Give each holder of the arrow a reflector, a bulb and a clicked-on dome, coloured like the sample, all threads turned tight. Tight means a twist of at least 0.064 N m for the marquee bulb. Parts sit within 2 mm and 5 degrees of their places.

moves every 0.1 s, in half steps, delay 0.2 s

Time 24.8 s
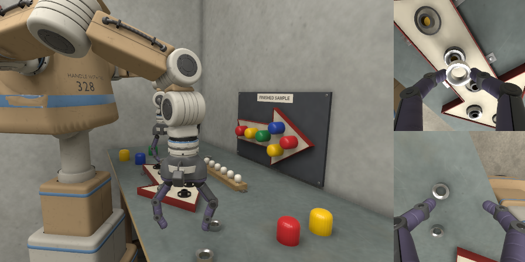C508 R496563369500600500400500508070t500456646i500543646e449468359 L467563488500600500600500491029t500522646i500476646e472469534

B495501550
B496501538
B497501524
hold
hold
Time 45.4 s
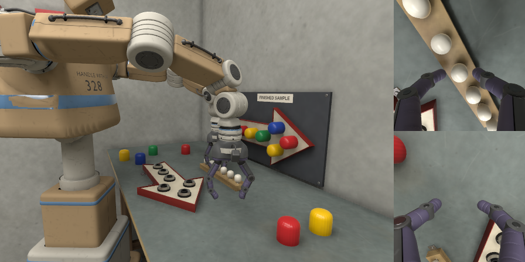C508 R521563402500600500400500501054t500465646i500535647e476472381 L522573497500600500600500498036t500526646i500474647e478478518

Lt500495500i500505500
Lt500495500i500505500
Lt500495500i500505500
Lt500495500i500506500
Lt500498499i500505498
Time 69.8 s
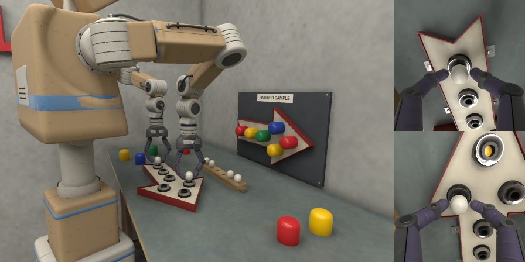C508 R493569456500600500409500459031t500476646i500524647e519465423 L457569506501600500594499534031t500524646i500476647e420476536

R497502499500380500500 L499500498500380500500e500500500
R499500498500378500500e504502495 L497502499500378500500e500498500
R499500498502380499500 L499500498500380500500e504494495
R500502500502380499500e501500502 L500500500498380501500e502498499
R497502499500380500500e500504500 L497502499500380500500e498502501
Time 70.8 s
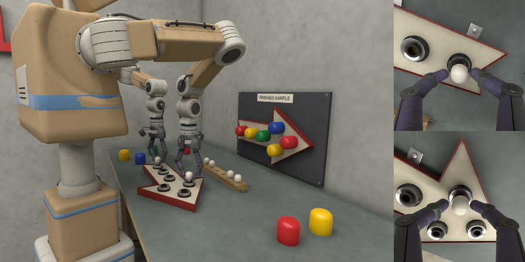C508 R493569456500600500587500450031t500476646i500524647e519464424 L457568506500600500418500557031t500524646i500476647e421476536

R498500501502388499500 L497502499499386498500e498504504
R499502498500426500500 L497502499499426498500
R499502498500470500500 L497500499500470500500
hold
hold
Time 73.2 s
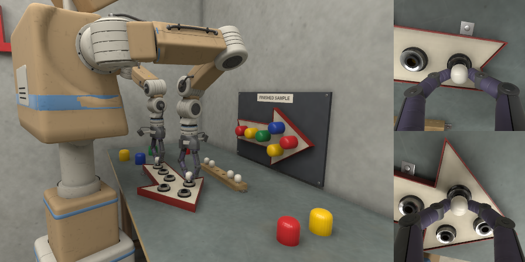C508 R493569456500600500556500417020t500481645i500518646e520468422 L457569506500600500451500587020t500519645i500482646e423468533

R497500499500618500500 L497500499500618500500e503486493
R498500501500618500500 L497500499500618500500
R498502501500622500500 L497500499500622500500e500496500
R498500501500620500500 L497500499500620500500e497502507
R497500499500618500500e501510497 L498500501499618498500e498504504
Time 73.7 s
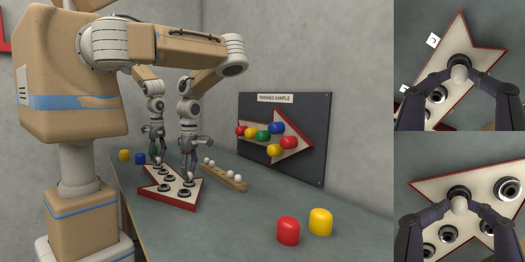C508 R493569456500600500452500412020t500481645i500518646e521473420 L457569505500600500555500584020t500519645i500482646e424463530

R499502498500620500500 L498500501500620500500e500498500
R498502501500618500500e501504497 L498500501502618499500e501500497
R500500500500622500500e499496503 L498500501502622499500e500498500
R500500500500620500500 L498500501500620500500e500498500
R497502499500620500500e501502497 L498500501500620500500e498500501
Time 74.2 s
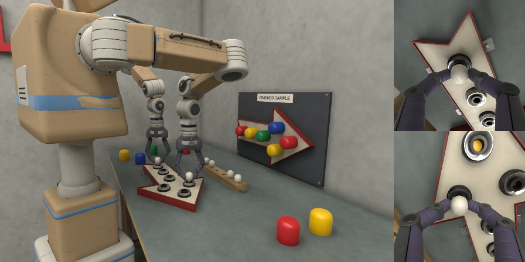C508 R493569456500600500401500511020t500481645i500518646e521476419 L457569505500600500598500481020t500519645i500482646e424463530

R499502498501618502500e500494500 L500500500500618500500e499502503
R499500498500618500500 L500500500500618500500e500502500
R497500499500620500500 L499500498499620498500e498500504
R497502499500620500500e500500500 L499500498499620498500e498496501
R499502498501620502500 L499500498500620500500e500496500
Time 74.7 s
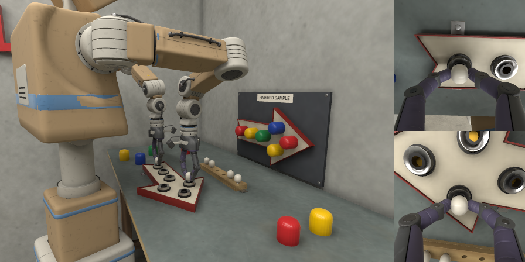C508 R493569456500600500454500589020t500481645i500518646e521475419 L457569506500600500539500408020t500519645i500482646e424463530

R499500498501614502500e501502497 L499500498502614499500
R499500498500574500500 L499500498500574500500
hold
R497500499500504500500
hold
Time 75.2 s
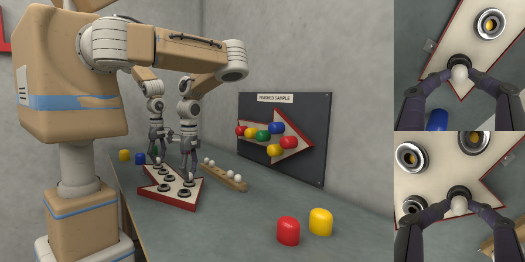C508 R493570456500600500545500589020t500481645i500518646e522477418 L457569506500600500448500415020t500519645i500482646e425462529

Rt500508497i500489496 Lt500492498i500513496
R499500498500502500500t500503499i500496499 L499500498500502500500t500497499i500504499
R499500498500504500500t500499500i500501500 L499500498500504500500t500501500i500499500
R499500498500506500500t500497500i500503500 L499500498502506499500t500503500i500497500
R498502501500498500500t500496500i500503500 L499500498502498499500t500504500i500496500
R497502499500454500500 L497502499500454500500
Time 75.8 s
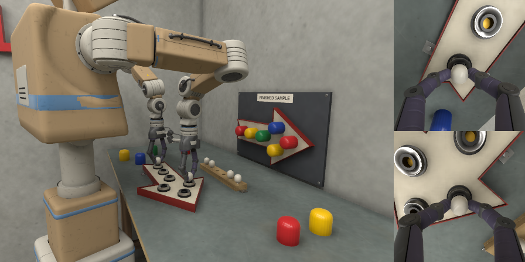C508 R493569456500600500548500588023t500480646i500520647e522477418 L457569505500600500445500417023t500520646i500481647e425461528

R497500499500406500500i500502500 L498502501499406498500i500497500
R499500498502382499500i500502500e499480506 L498502501499382498500
R497502499502376499500t500499500 L497500499500378500500t500501500
R497500499499374498500 L496502498500374500500
R499500498499376498500i500501500 L497502499500376500500
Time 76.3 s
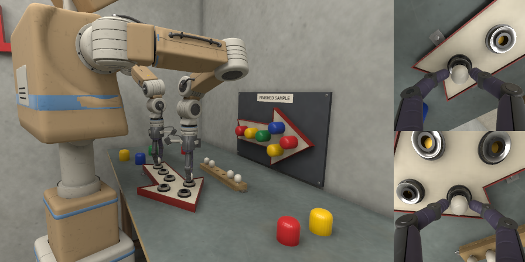C508 R493569456500600500497500600029t500477646i500522647e522475419 L457569506501600500495500400030t500523646i500477647e423465531

R500500500500378500500e497484507 L498502501500378500500
R499502498500374500500 L499500498500374500500
R497502499500376500500e495482510 L499500498500376500500
R497502499500376500500 L497502499500376500500
R497500499502374499500 L497502499500374500500
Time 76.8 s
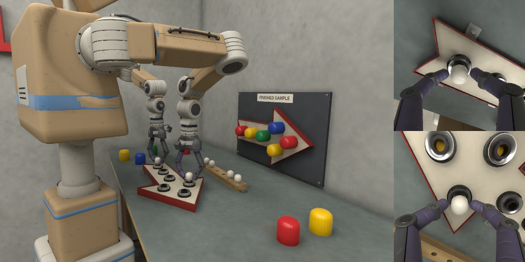C508 R493569456500600500408500540031t500476646i500524647e521471421 L457569505500600500588500453031t500524646i500476647e421472535

R497500499502376499500e495478508 L497502499500376500500e500508500
R499500498501376497500 L499502498500378500500e500498500
R499500498499384498500 L499500498500384500500e500498500
R499502498500424500500 L497500499500424500500
R497502499500470500500 L497500499500470500500
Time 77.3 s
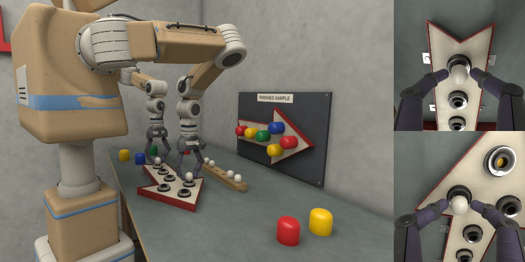C508 R493569456500600500424500435031t500476646i500524647e519466423 L457569505500600500581500558031t500524646i500476647e421477536

R499502498 L499502498
hold
Rt500504500i500495500 Lt500496500i500505500
R499500498500504500500 L497502499500502500500
R499500498500506500500i500495500 L497502499500504500500t500496500i500505500
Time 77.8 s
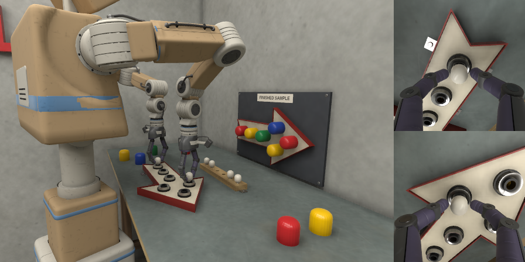C508 R493570456500600500450500413031t500476646i500524647e519464424 L457569505500600500557500582031t500524646i500476647e420477536

R497500499500506500500t500504501i500495500 L499500498500506500500t500496500i500506500
R497502499500512500500t500499500i500495500 L499500498500514500500t500496500i500501500
R497502499500548500500t500502499i500495498 L497502499500548500500t500498499i500505498
R499502498500588500500t500506497i500490496 L497502499500588500500t500494497i500511495e506476494
R500502500500608500500t500511496i500485494 L499502498500608500500t500490496i500517493
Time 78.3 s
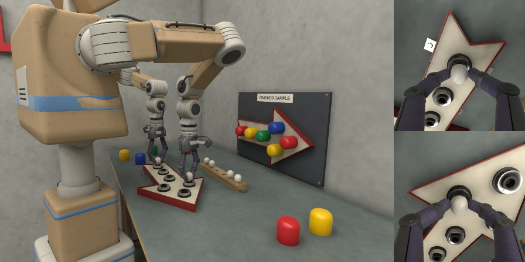C508 R493569456500600500442500419023t500479646i500519647e519465423 L457569505500600500565500576022t500520646i500481647e421476536

R498502501500612500500i500485494 L500500500500612500500
R498500501500614500500t500510497i500484494e504512495 L499500498500614500500i500516494
R500500500500612500500 L497500499499612498500
R500500500500614500500t500510497 L497500499499614498500
R499500498500614500500 L499500498500614500500
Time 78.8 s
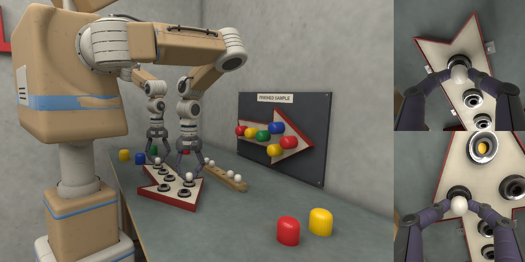C508 R493570456500600500400500491021t500480645i500518646e520469422 L457569505500600500600500501020t500519645i500482646e422471534

R499502498500614500500e503516493 L499500498502614499500
R499502498500612500500 L499500498500612500500
R499500498500612500500 L499500498500612500500
R499500498500612500500e501512494 L499500498500612500500e501490494
R499502498500614500500 L499500498499612498500e498500504
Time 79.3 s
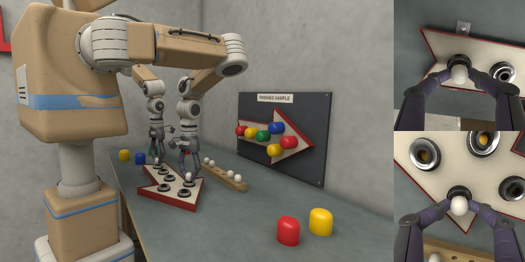C508 R493570456500600500440500580020t500481645i500518646e521473420 L457569505500600500553500415020t500519645i500482646e424464530

R499500498500604500500 L499500498500604500500
R499500498500566500500 L499500498500566500500
L499500498500526500500
R497502499500504500500
hold
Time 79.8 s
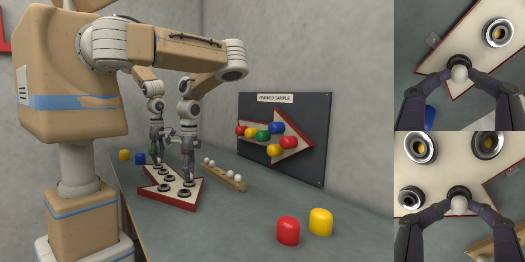C508 R493570456500600500524500597020t500481645i500518646e522476418 L457569505500600500468500405020t500519645i500482646e425462529

Rt500507498i500488496 Lt500493498i500512496
R499500498500502500500t500502499i500496499 L499500498500502500500t500498499i500504499
Rt500499500i500501500 Lt500501500i500499500
R499500498t500497500i500503500 L497498499t500503500i500497500
R499496498t500495500i500505500 L497496499t500505500i500495500
R497484499t500484500i500517500 L497484499t500516500i500484499
